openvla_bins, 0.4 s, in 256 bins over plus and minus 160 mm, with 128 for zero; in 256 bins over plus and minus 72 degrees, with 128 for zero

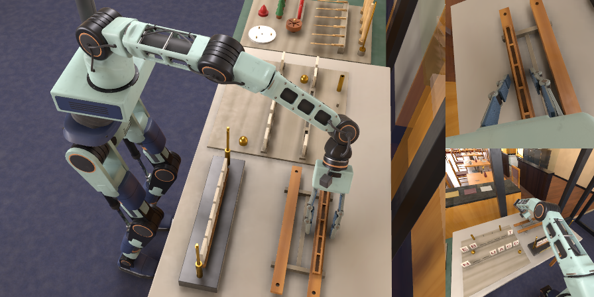R 267 214 1267, -12 94 33, -97 -18 14, 52. Base. Camera 1145, 0 -63 -77

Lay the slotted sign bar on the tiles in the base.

128 128 128 128 128 128 23 128 128 128
